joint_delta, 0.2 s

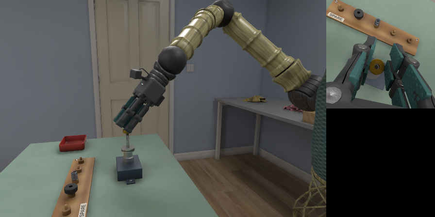R joints 140 26 35 105 88 35 70, 872 -132 159, 65 7 -76, 12 -99 1, 25. Torso joints 508. Camera 931 462 313, -28 -94 -19, -96 28 0

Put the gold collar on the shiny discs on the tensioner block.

R496498498501491497509493
